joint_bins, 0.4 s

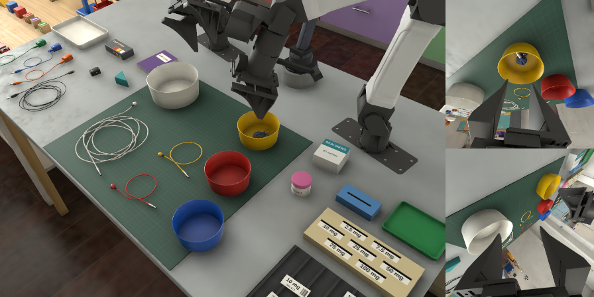R joints 22 -52 144 42 67 26, 207 -150 132, 46 61 -64, -26 79 56, 75. L joints 49 -12 122 49 97 10, 240 110 89, 32 -20 -93, 61 79 4, 44. Camera 715 651 689, -39 -59 -71, -79 61 -7

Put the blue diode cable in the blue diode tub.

128 128 128 128 128 128 255 121 140 142 110 116 121 151
